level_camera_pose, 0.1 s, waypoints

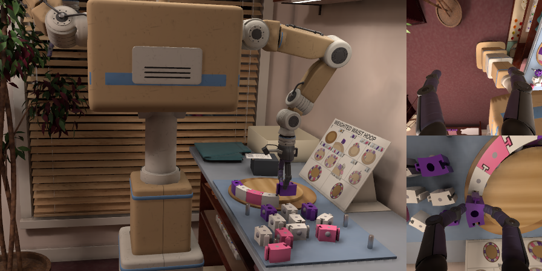R 307 528 1495, 0 100 1, -10 -1 100, 27, tips 0 -21 145, 0 23 146. L -455 101 1562, 0 100 0, 98 0 21, 126, tips 0 75 146, 0 -74 147. Base. Camera 1390, 1 23 97, 100 -4 0
R577632624500600501490499600027t500500500i500500500 L386525641500600500598500521126t500500500i500500500 B500500500

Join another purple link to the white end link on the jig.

R577633624501600501491499600013t500532484i500455472
